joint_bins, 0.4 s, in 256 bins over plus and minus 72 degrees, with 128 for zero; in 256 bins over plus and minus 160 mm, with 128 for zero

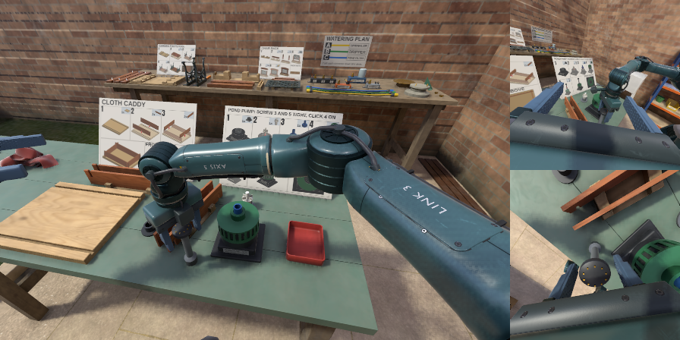R joints 90 -4 -99 68 -87 81 34, 468 90 913, 0 0 -100, 61 -79 0, 66. L joints 35 53 -3 82 -49 82 -60, 504 316 1142, 28 -96 -7, -96 -29 2, 110. Torso joints 397. Base. Camera 115 -16 1340, 80 -15 -59, -19 -98 0

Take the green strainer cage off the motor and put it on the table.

140 136 131 143 129 125 142 153 129 128 128 128 128 128 129 255 126 128 128 128
